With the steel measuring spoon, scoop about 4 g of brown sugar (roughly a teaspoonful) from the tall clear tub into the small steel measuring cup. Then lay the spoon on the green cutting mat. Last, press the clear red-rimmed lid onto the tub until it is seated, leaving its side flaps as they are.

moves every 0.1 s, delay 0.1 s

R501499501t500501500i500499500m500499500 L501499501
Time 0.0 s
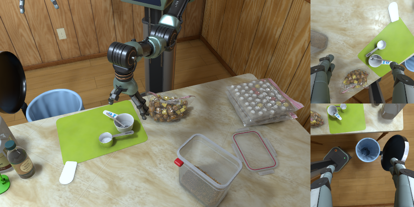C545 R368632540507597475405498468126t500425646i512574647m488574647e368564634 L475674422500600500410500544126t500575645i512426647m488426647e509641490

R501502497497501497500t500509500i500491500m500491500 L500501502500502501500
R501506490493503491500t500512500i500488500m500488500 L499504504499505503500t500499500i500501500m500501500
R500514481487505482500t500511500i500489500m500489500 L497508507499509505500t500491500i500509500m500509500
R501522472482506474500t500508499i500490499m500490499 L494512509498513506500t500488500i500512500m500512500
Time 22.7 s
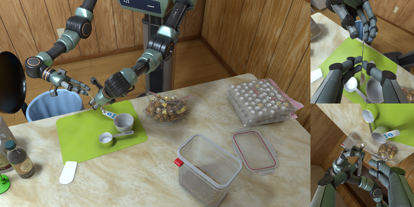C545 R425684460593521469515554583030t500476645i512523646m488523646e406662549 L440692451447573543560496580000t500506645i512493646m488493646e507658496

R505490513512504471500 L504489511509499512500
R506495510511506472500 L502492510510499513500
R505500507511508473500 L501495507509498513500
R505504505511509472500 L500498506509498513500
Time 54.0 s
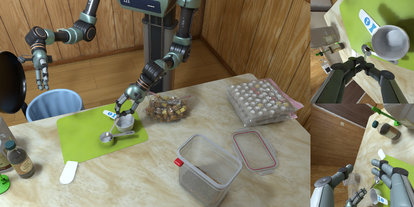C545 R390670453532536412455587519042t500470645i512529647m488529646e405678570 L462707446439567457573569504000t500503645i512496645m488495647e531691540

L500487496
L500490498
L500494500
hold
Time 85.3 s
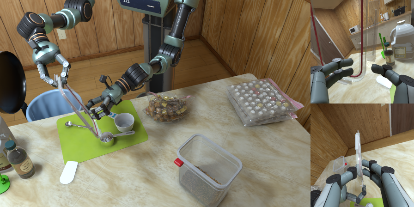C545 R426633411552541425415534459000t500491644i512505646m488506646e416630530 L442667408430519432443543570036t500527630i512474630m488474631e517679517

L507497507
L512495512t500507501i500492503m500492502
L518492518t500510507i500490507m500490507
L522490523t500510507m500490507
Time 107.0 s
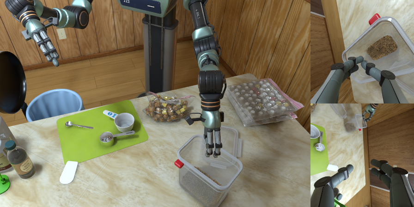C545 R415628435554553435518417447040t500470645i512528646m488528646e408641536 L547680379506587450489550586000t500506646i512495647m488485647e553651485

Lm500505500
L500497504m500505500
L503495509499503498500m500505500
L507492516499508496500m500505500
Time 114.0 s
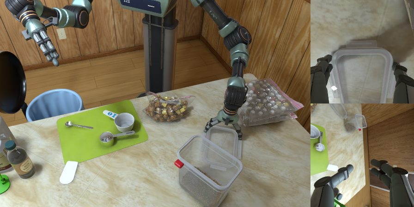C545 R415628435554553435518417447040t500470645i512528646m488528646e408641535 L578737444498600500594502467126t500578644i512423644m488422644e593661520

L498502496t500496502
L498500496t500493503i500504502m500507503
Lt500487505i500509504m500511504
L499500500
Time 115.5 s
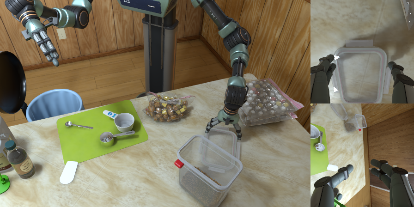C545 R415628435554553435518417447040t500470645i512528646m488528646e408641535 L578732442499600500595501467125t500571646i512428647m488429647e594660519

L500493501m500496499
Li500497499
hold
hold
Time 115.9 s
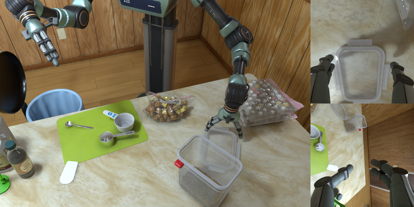C545 R415628435554553435518417447040t500470645i512528646m488528646e408641535 L578731442499600500595501467126t500576645i512425646m488425646e595659519

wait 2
L499499501t500506496i500493496m500493496
L499500501t500511493i500489493m500489493
L498501501
L497502502499500499500
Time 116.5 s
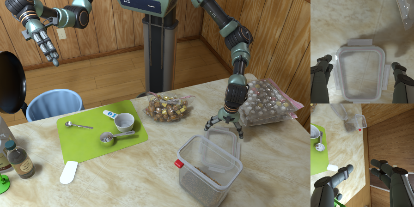C545 R415628435554553435518417447040t500470645i512528646m488528646e408641535 L577731442499600501595502467126t500581643i512420643m488421644e594659518

L497503502t500502498
L497503502
L498506501500500499500
L499509501
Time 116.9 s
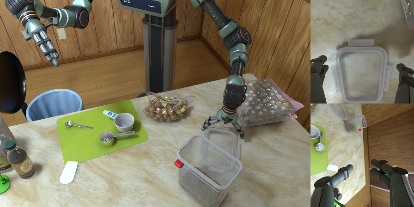C545 R415628435554553435518417447040t500470645i512528646m488528646e408641535 L576733442499600500595500467126t500587638i512414639m488414639e593661519

L499511501
L500510501
L499508501
L500504501
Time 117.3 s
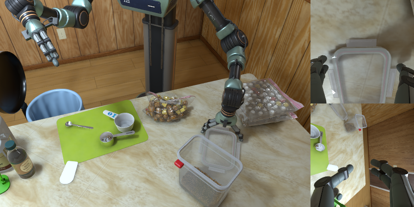C545 R415628435554553435518417447040t500470645i512528646m488528646e408641535 L576738442500600500594500467126t500587638i512414639m488414639e590664519

hold
hold
L499499502t500496503i500504503m500504503
Lt500489507i500511507m500511507
Lt500495503i500504502m500504502
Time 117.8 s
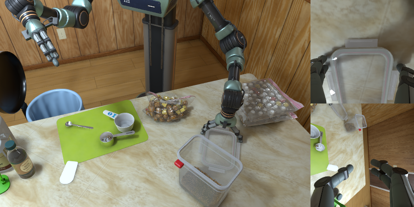C545 R415628435554553435518417447040t500470645i512528646m488528646e408641535 L576739442500600500595500467126t500586639i512415640m488416640e590664519

Li500503502m500503502
Lt500496502i500506503m500506503
Lt500497502i500504503m500504503
Li500505503m500506503
Lt500496502
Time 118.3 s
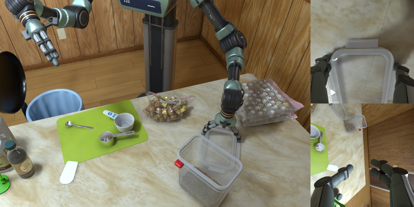C545 R415628435554553435518417447040t500470645i512528646m488528646e408641535 L576739442500600500594500467126t500580643i512420644m488421644e590664519

Lt500487505i500511504m500512504
Lt500478507i500518506m500517506
Lt500479506i500517505m500517505
Lt500478507i500518506m500519506
hold
Lt500480506i500516505
Lt500480506i500515505m500518506
Lt500483506i500513505m500516506
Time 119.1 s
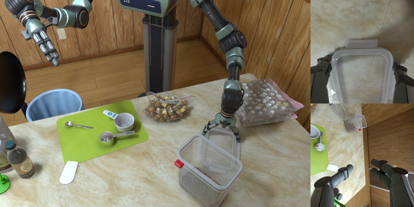C545 R415628435554553435518417447040t500470645i512528646m488528646e408641535 L576738442500600500594500467126t500578643i512423645m488422645e590664519

L501499501t500484505i500512504m500515505
L501498501t500485505
L500496501t500486505i500510504m500513505
L500493501t500487505
L500491501t500488505i500508503m500511504
L500491502
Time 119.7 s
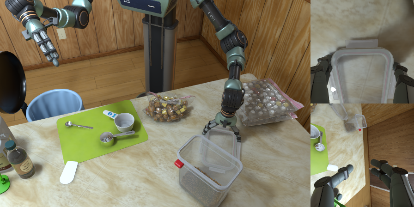C545 R415628435554553435518417447040t500470645i512528646m488528646e408641535 L576737442500600500594500467126t500579643i512423645m488423645e591663519

L499491502t500489504i500507502m500509503
L499493501t500490504i500506502m500508503
L500495501i500505502
L500497501t500489505i500507503m500509504
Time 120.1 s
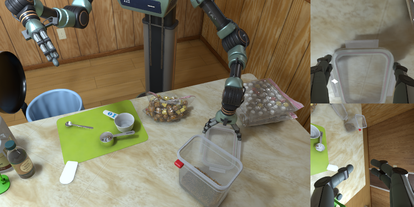C545 R415628435554553435518417447040t500470645i512528646m488528646e408641535 L576735442500600500595500467126t500579643i512423645m488423645e592662519

Lt500488505i500508503m500510504
hold
Lt500490504i500507503
L500498501498500500500m500509503
L500498501497500501500t500491503i500506502
L500498502496500501500m500508503
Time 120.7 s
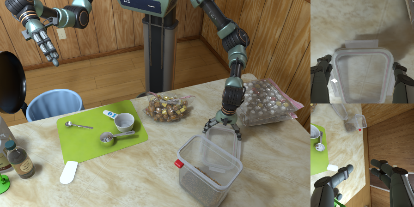C545 R415628435554553435518417447040t500470645i512528646m488528646e408641535 L576734442500600499594499467126t500579644i512423645m488423645e593661520

L500498503495500501500i500506502
L500497502495500501500t500489504i500507503m500509503
L500497502495500502500t500487505i500509504m500511504
L500498502495500502500t500486505
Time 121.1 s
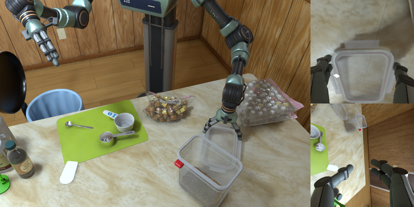C545 R415628435554553435518417447040t500470645i512528646m488528646e408641535 L576734442498600492595499467126t500579643i512423645m488423645e597658522

L500498502494500501500
L500497502494500502500t500487505
L500497502495500502500
L499497502496500501500t500488505i500508503m500510504
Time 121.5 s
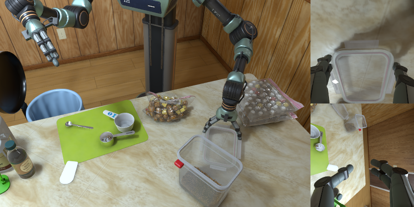C545 R415628435554553435518417447040t500470645i512528646m488528646e408641535 L576734442496599485595499467126t500579643i512423645m488423645e602654525

L499498502497500501500t500489504
Li500507502m500509503
L500498501t500490504i500506502
Lt500491504m500508503
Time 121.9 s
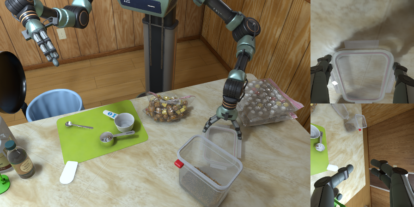C545 R415628435554553435518417447040t500470645i512528646m488528646e408641535 L576734442495598482595499467126t500579643i512423645m488423645e603652525

Lt500489504i500507503m500509503
Lt500486505i500509504m500511504
L501497501499498500500
L502496500499497501500
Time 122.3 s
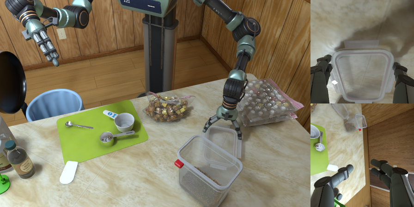C545 R415628435554553435518417447040t500470645i512528646m488528646e408641535 L576734442495598482595499468126t500579643i512423645m488423645e603652525

L504494498499495502500t500487505
L505492497500492502500
L507489495500489503500t500488504i500508503m500510504
L508485493500486505500
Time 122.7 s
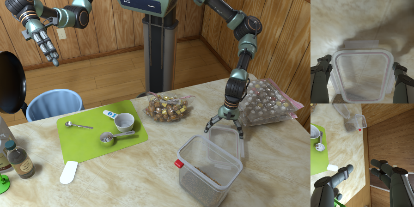C545 R415628435554553435518417447040t500470645i512528646m488528646e408641535 L578731440494598481597501477126t500579644i512423645m488423645e605649524

L509482491499483506500t500489504i500507503
L509480489499482506500t500490504m500509504
L507477487500481505500i500507502m500509503
L505474485501481505500t500491504i500506502
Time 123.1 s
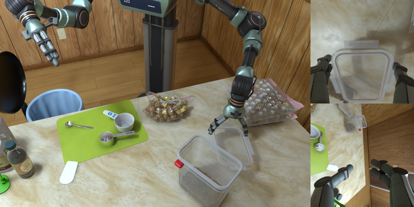C545 R415628435554553435518417447040t500470645i512528646m488528646e408641535 L582725436491597479600509500126t500579643i512422645m488422645e607642521

L503473485501482504500m500508503
L502473485501483504500t500490504
L501470484501483503500t500487505i500507503m500510504
L500468483501483502500i500508503
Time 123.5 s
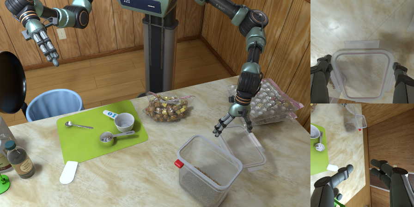C545 R415628435554553435518417447040t500470645i512528646m488528646e408641536 L583714429491597478595515526126t500579643i512423645m488423645e606640517

L497466482501485501500
L496466482502485501500
L495466482502486501500
L493466482502487500500
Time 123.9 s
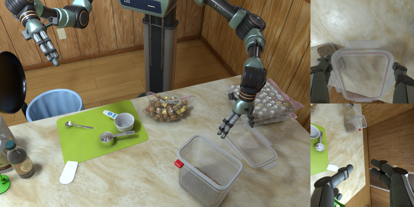C545 R415628435554553435518417447040t500470645i512528646m488528646e408641536 L582701421493598479586516548126t500579644i512423645m488423645e599644510

L492468483502489499500t500489504i500507503m500509503
L490470483501490499500
L488472482501491498500
L485473481501492498500
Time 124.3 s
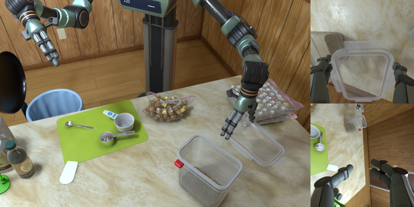C545 R415628435554553435518417447040t500470645i512528646m488528646e408641535 L579688413497598481578514561126t500579644i512423645m488422645e587648500

L481475480501493498500m500510504
L477477480501494497500t500488504i500508503
L474481481501496496500
L471484482501497496500
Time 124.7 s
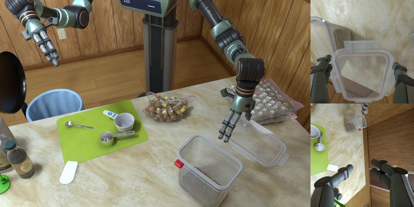C545 R415628435554553435518417447040t500470645i512528646m488528646e408641536 L571679404502599483572510569126t500579643i512423645m488422645e570646488

L470489485501498497500
L469493487501499497500
L468497488501500496500
L465499489500501496500
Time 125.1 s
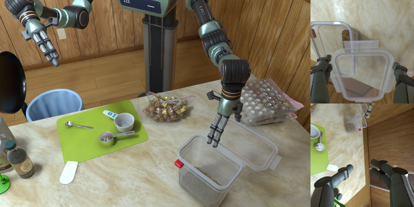C545 R415628435554553435518417447040t500470645i512528646m488528646e408641536 L559676397507599486570505571126t500578643i512423645m488422645e555641481

L464502490500502496500
L463506491499502497500
L467508493499501497500
L471510495499501497500
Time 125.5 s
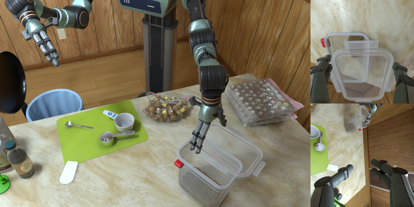C545 R415629435554553435518417447040t500470645i512528646m488528646e409641536 L544678392511598486572502569126t500578643i512422645m488422645e542637478

L477508497498501497500
L483507498498501498500
L489505500
L493503500
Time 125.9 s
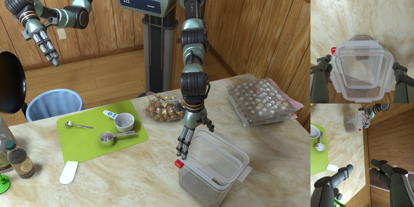C545 R415628435554553435518417447040t500470645i512528646m488528646e409641535 L535682389514598485573500568126t500578643i512422645m488422645e536636477

hold
L498499502
hold
hold
